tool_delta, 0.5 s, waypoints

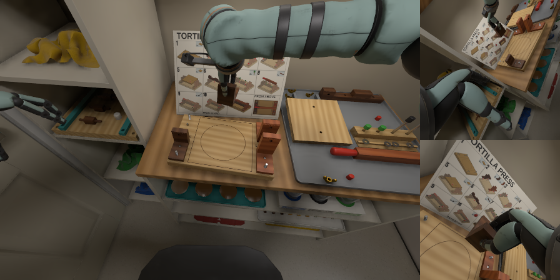R 47 295 406, 1 100 0, 33 0 94, 14, tips 12 26 104, 17 53 104, 3 53 105. L -320 236 189, 0 100 0, -51 0 -86, 81, tips 13 10 103, 18 -89 104, 3 -90 105. Base. Camera 498, 0 80 61, 100 0 0

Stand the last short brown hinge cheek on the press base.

R499500500500500500486t502523491i500485494m501492496 L501500500500500500500 B495540588
